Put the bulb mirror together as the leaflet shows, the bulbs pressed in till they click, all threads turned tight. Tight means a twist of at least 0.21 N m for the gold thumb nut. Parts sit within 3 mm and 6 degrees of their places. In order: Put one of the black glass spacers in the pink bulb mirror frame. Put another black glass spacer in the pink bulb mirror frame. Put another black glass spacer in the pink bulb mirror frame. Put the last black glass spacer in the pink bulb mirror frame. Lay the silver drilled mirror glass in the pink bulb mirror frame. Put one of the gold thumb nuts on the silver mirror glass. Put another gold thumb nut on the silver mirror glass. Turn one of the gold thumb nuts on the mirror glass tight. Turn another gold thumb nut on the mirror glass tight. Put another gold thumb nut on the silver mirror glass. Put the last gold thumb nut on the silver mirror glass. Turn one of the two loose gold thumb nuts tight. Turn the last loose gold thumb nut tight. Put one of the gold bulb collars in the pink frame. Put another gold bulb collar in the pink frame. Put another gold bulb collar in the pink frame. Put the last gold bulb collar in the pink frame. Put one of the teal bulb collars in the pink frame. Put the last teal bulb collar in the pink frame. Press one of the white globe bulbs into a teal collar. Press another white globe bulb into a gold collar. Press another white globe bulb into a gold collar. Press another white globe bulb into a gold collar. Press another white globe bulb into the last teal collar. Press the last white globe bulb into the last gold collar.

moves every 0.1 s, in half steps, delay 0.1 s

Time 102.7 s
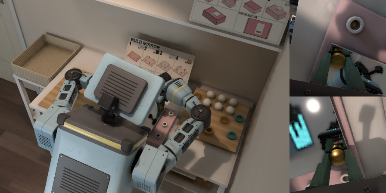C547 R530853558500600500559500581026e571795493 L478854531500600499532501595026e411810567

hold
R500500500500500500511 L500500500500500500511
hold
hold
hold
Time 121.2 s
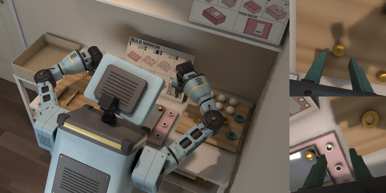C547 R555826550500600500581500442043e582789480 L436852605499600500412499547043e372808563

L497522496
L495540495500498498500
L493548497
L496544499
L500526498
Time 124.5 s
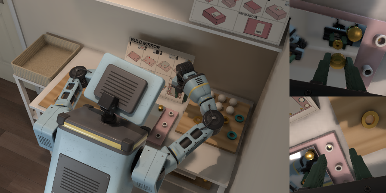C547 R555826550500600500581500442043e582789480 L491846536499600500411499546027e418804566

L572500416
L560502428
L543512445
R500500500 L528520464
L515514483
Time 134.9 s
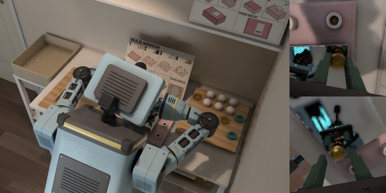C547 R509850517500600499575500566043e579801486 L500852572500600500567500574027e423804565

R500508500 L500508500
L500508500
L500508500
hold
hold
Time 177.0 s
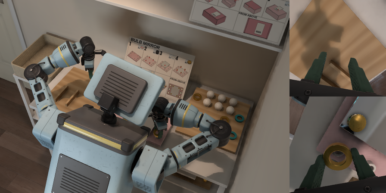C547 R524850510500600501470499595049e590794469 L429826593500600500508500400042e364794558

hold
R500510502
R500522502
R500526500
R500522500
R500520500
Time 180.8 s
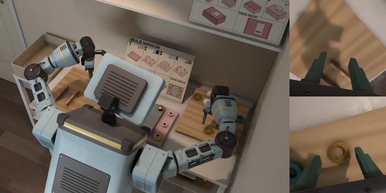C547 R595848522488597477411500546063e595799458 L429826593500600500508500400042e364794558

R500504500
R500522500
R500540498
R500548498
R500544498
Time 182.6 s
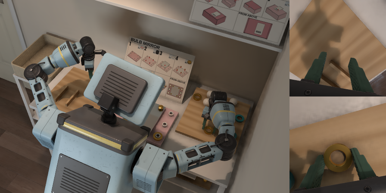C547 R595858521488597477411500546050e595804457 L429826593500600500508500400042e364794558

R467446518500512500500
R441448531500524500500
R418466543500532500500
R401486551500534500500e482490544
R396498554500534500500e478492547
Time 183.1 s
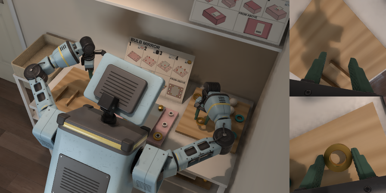C547 R580846529484597480421500562050e593800463 L429826593500600500508500400042e364794558

R394498554500534500500e474494549
R394498556500536502500e471496552
R396500556502536502500
R396500556502534500500
R396498554500534500500
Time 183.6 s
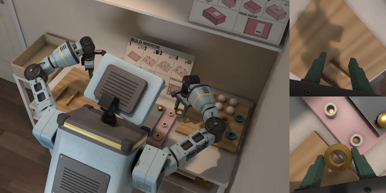C547 R552846544479597486446500584050e586798477 L429826593500600500508500400042e364794558

R396498556500536500500
R396498556502536500500
R396500556502534502500
R396498556502534502500
R396500556502536500500e434490553
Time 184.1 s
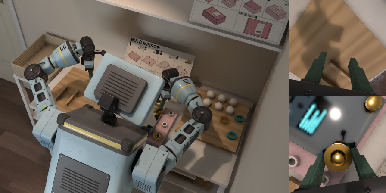C547 R523846559475597493475500597050e572798492 L429826593500600500508500400042e364794558

R398498555502536500500e430488549
R398498555502534500500e422492549
R400500553502534500500e417494546
R407502549500532500500e417498537
R422506543500526500500e424502530
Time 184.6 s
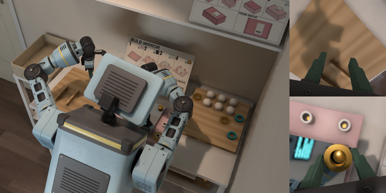C547 R495846574475597502508500600050e551795506 L429826593500600500508500400042e364794558

R443514531502520500500e445506520
R463520519502512500500e464506513
R484514511502506502500
hold
R502500500
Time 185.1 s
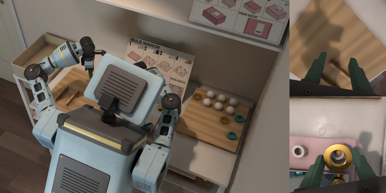C547 R484849580475597506521500598050e538796512 L429826593500600500508500400042e364794558

hold
R498502500
R496512499
R495522497
R498526498
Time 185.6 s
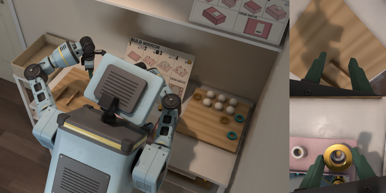C547 R483851580475597506521500598050e538797512 L429826593500600500508500400042e364794558

R500522500
R500520500
R500518498
R500518500
R498512500
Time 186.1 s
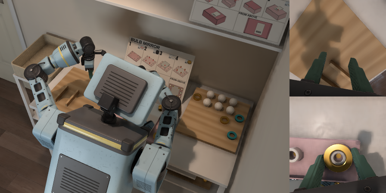C547 R483856580475597506521500598050e538800512 L429826593500600500508500400042e364794558

R498508500
hold
hold
R500502500500500500513
hold
hold
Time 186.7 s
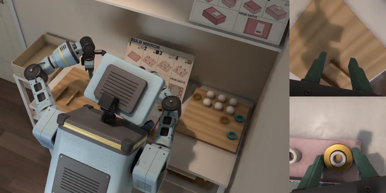C547 R483858580474596506521500598062e538801512 L429826593500600500508500400042e364794558

hold
R502488500
R506466497
R523450494500498498500
R552444486497496496500
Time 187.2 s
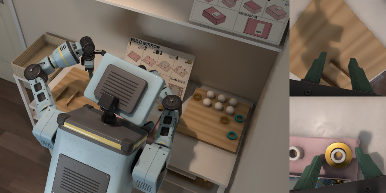C547 R484853579475597506521499598063e539799511 L429826593500600500508500400042e364794558

R581456477497496494500
R602478471499494494500
R616494467499494494500
R618500466497494494500
R616500467497494494500
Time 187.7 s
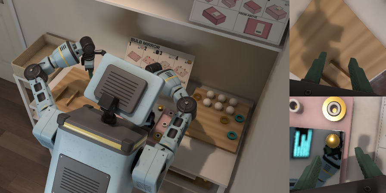C547 R510845572479598504516499599063e555794504 L429826593500600500508500400042e364794558

R616500467499494492500
R618500466499494492500
R616500465497492494500
R616500467499492494500
R616498467499494494500
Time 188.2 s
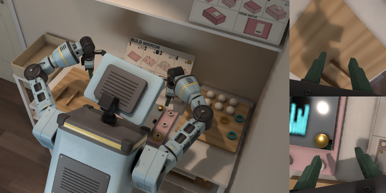C547 R541846563485599502510500600063e573794491 L429826593500600500508500400042e364794558

R618498466499494492500
R618500466499494492500
R616500469499494494500e529496460
R616498469499494494500
R616498467499494492500
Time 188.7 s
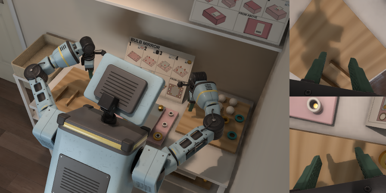C547 R573845554491600501504500600063e584794478 L429826593500600500508500400042e364794558

R616500467499494492500
R616500469501494494500
R618498466501494494500
R610500468499494492500
R597502474499496494500
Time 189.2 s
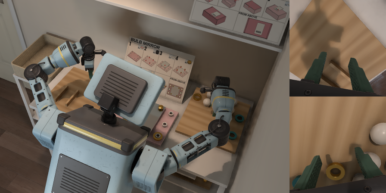C547 R605845545497600500498500600063e589795471 L429826593500600500508500400042e364794558

R578510480499496494500
R554518486
R531518492502498498500
hold
R502502500
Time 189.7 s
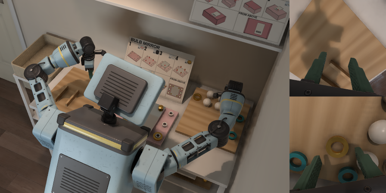C547 R621849541499600500495500600063e589797471 L429826593500600500508500400042e364794558

hold
hold
R498522500
R498542498
R498550498
R500544500
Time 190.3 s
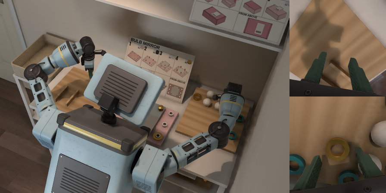C547 R621853541500600500495500600063e589799470 L429826593500600500508500400042e364794558

R500526500
hold
hold
R500500500500500500460
R500500500500500500460
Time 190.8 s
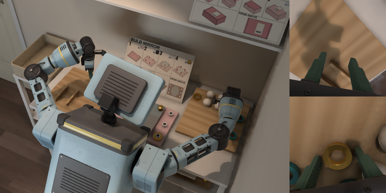C547 R621859540500600500495500600063e590802470 L429826593500600500508500400042e364794558

R500500500500500500460
R500500500500500500490
R500500500500500500490
R500500500500500500490
R498496500
R496476501
R488456502e500472498
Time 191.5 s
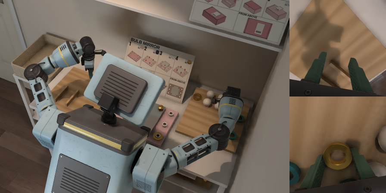C547 R620858540500600500495500600049e590802470 L429826593500600500508500400042e364794558

R460446505500504500500
R430448507498508498500
R404466509498510500500
R388486512500512502500
R380498512500512502500
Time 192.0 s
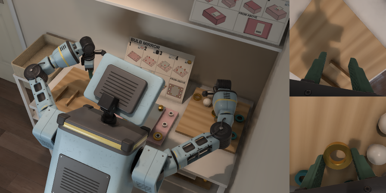C547 R603847542501600500501500600049e591795467 L429826593500600500508500400042e364794558

R376500512500512500500
R377500514500512500500
R379498514500512502500e483486528
R379498514500512502500
R381500514500512500500
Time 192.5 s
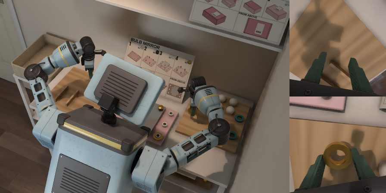C547 R571846546501600500513500599049e589793470 L429826593500600500508500400042e364794558

R390502512500510500500
R408506509500508502500
R432514506500506502500
R456520504500504502500
R476514502
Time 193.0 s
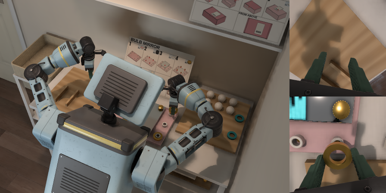C547 R546848548500600500521500598049e582792480 L429826593500600500508500400042e364794558

R494504501
R500500500500500500500
hold
R500502502
R503512504
R503524504
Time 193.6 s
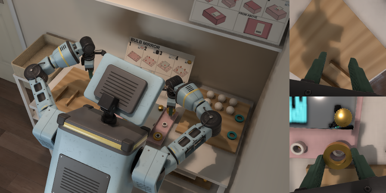C547 R544850549500600500521500598049e581792482 L429826593500600500508500400042e364794558

R503526504
R500522502
R500518500
R500518498e500500500
R500516500
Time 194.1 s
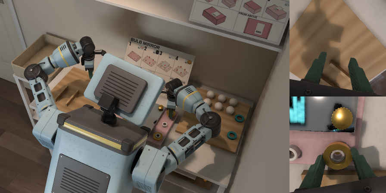C547 R544856549500600500521500598049e581795482 L429826593500600500508500400042e364794558

R500514500
hold
R500502500
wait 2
R500502500500500500514
hold
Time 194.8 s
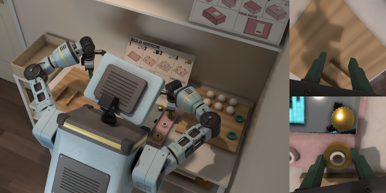C547 R544858549500600500521500598049e581796482 L429826593500600500508500400042e364794558

hold
hold
R502488502
R506470501
R521454506499482496500
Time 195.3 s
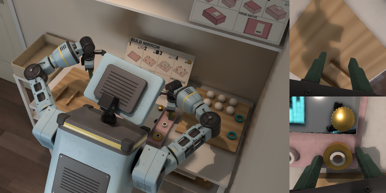C547 R545858549500600500521500598063e581795482 L429826593500600500508500400042e364794558

R547446514498448488500
R573452521501420482500
R591472528502408479500
R599488539506406479500
R593494552511408480500
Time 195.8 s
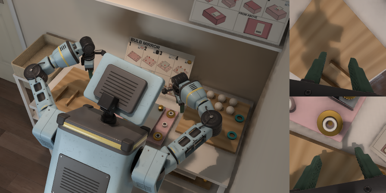C547 R559846554511599504470500595063e582791480 L429826593500600500508500400042e364794558

R581496563513410483500e506502491
R564496574516414485500e502508502
R553496580518416489500e498520509
R543500580517420493500
R534504577517426495500
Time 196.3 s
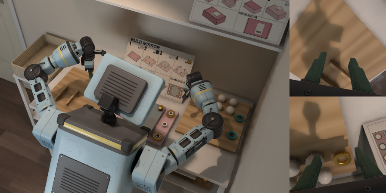C547 R580845571513595528409500542063e583794480 L429826593500600500508500400042e364794558

R524512563516442497500
R516518546512458498500
R509514525508476501500
R502508510
R500500502
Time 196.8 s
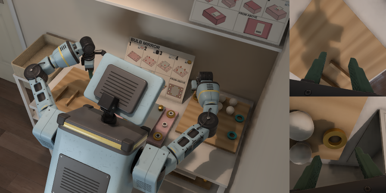C547 R586848585498591542400500496063e579801486 L429826593500600500508500400042e364794558

hold
R500502500
R500516500
R500536500
R502548500
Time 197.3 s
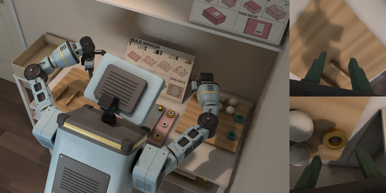C547 R586850586498591542400500495063e579801486 L429826593500600500508500400042e364794558

R502546500
R500532498
hold
R500502500
hold
R500500500500500500460
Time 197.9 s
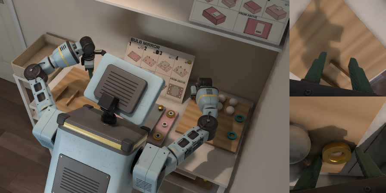C547 R587858585498591542400500495063e579806486 L429826593500600500508500400042e364794558

R500500500500500500460
R500500500500500500460
R500500500500500500490
R500500500500500500490
R500500500500500500490
R500498500
R498482498
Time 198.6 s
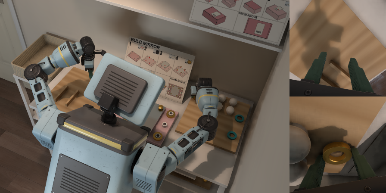C547 R587858585498591542400500495051e579806486 L429826593500600500508500400042e364794558

R493460493
R477448474500496500500
R456446449498490500500
R440462428498488500500
R427484414500488500500e544482427
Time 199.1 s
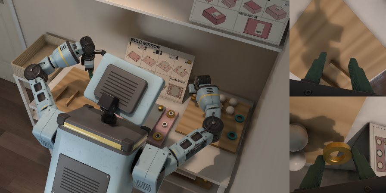C547 R580847578497591542400501491051e584801480 L429826593500600500508500400042e364794558

R418496407500486502500e538486430
R410500407498484502500e529490438
R402500418498486502500
R390498433498486500500
R382500453498486500500
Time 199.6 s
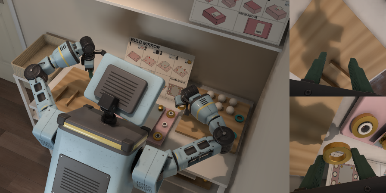C547 R556846555492590542402501479051e593797463 L429826593500600500508500400042e364794558

R375500472498484502500e482490538
R373500483498484502500e471484554
R372500487500486500500
R372498487500486500500
R374504487498486500500
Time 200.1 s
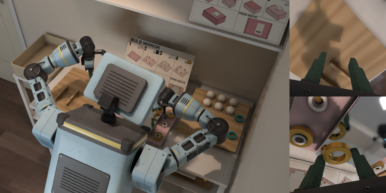C547 R522846548486591540406501466051e587794473 L429826593500600500508500400042e364793558

R374500488500486502500e442484574
R372500487500486502500
R374498487500486500500
R372496487500486500500
R382500489500486500500
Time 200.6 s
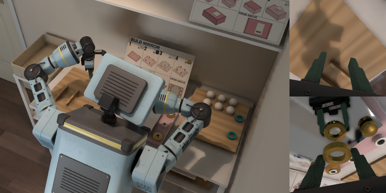C547 R487845544481591537411500454051e571791493 L429826593500600500508500400042e364794558

R395504491500488502500e422494551
R417512491500492502500
R442518492502494500500
R469516496
R490508500500498502500
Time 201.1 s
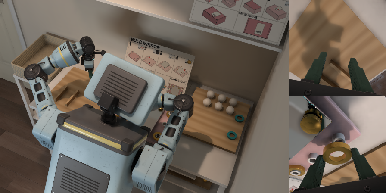C547 R464848542478591536416501446051e552791506 L429826593500600500508500400042e364794558

hold
hold
hold
R500510498
R499522494
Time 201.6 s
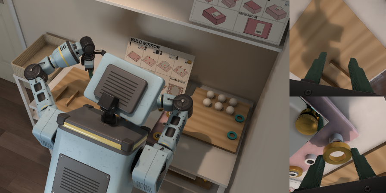C547 R464849542477591535416500446051e551792506 L429826593500600500508500400042e364794558

R499526496
R500522498
R500518500
R502518500
R502518500
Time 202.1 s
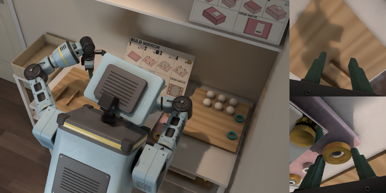C547 R464855541477591535416500446051e551795507 L429826593500600500508500400042e364794558

R500514500
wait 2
R500500500
hold
R500500500500500500512
hold
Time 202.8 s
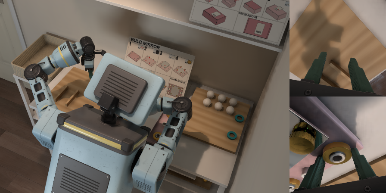C547 R464857541477591535416500446051e551797507 L429826593500600500508500400042e364794558

hold
hold
R500496500
R504478501
R514456499500498498500
R542446498495492495500
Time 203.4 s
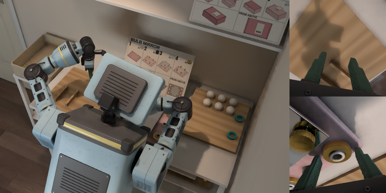C547 R464856541477591535416500446063e551796507 L429826593500600500508500400042e364794558

R573450499488486492500e557468465
R602470500486482490500e571480453 Le500502500
R620490500486478488500e578498447
R626500499486478488500e575508444
R626500499486480488500e565506445
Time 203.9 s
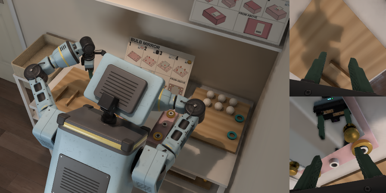C547 R485846541480595524424501435063e566791496 L429826593500600500508500400042e364794558

R628500499485480486500e555504447
R628500499487478486500e546504451
R628500501489478486500e542504452
R628500501489478484500e531498458
R628500501489478484500
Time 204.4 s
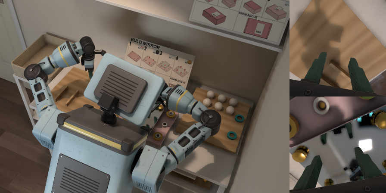C547 R520846541488599510439500421063e581792482 L429826593500600500508500400042e364794558

R628500501489478484500
R628500501491480483500
R629498503491480483500
R631498503491478483500
R629498503493478483500e509490480
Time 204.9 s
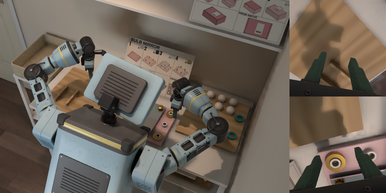C547 R555845541501600499455500410063e587793472 L429826593500600500508500400042e364794558

R631498503494478481500
R629496503494478481500
R629498503494478481500
R631496505496478480500
R629496507497478482500
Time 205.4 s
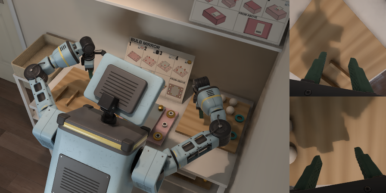C547 R590845542517598495475499403063e590792468 L429826593500600500508500400042e364794558

R629498507497478482500
R629498507498478480500
R627498507500478480500
R615498507501480482500
R597502509501482484500
